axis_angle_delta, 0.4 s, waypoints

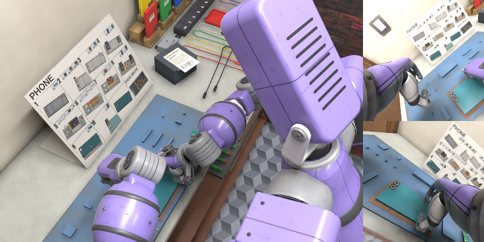R 413 -24 43, 0 0 -100, 100 0 0, 25, tips 16 18 110, 17 71 107, 6 44 73, -10 40 66. L 459 119 188, 0 0 -100, -99 16 0, 19, tips 16 -23 106, 17 -69 108, 6 -44 74, -10 -40 66. Base. Camera 91 491 1057, 29 -56 -78, -88 -47 0

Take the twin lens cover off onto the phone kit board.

right position: 0.0 0.0 0.0; gripper: 2.5; thumb: 0.1 0.1 -0.4; index: -0.1 0.3 0.1; middle: 0.0 -0.1 0.1; ring: 0.0 0.0 0.0
left position: -3.4 0.9 -10.9; rotation: -0.02 0.00 -1.00 4.9; gripper: 1.5; thumb: 0.1 -0.3 0.0; index: 0.0 0.2 0.0; middle: 0.0 0.0 0.1; ring: 0.0 -0.1 0.0
base: 0.0 0.0 0.0
